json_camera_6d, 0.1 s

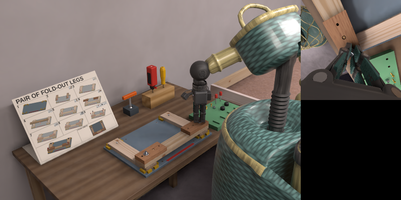R 223 81 1488, 5 89 45, -1 -45 89, 9. Camera 862, -5 -89 -46
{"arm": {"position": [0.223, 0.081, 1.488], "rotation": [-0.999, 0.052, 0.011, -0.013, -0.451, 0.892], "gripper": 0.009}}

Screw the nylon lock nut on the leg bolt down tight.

{"arm": {"position": [0.222, 0.080, 1.488], "rotation": [-0.896, -0.160, 0.415, 0.442, -0.431, 0.787], "gripper": 0.000}}
